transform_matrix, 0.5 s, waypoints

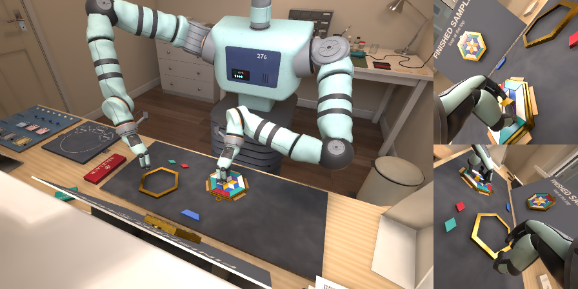R 484 -224 54, 2 3 -100, 51 86 3, 11, tips 14 22 90, 14 56 92, 5 36 63. L 398 21 18, 7 8 -99, -100 -1 -7, 6, tips 15 -26 90, 15 -50 92, 6 -38 52. Base. Camera 891 210 543, -74 -33 -59, -41 91 1
right matrix: -0.859 0.511 0.019 0.484 0.512 0.859 0.029 -0.224 -0.001 0.035 -0.999 0.054; gripper: 0.011; thumb: 0.014 0.022 0.090; index: 0.014 0.056 0.092; middle: 0.005 0.036 0.063
left matrix: 0.018 -0.997 0.071 0.398 -0.997 -0.013 0.081 0.021 -0.079 -0.073 -0.994 0.018; gripper: 0.006; thumb: 0.015 -0.026 0.090; index: 0.015 -0.050 0.092; middle: 0.006 -0.038 0.052
base: 0.000 0.000 0.000

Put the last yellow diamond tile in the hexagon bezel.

right matrix: -0.859 0.511 0.019 0.484 0.512 0.859 0.028 -0.224 -0.002 0.034 -0.999 0.054; gripper: 0.012; middle: 0.005 0.036 0.062
left matrix: 0.008 -0.999 0.033 0.398 -1.000 -0.007 0.022 0.021 -0.022 -0.033 -0.999 0.016; gripper: 0.010; thumb: 0.015 -0.022 0.090; index: 0.015 -0.052 0.091
base: 0.000 -0.001 0.000
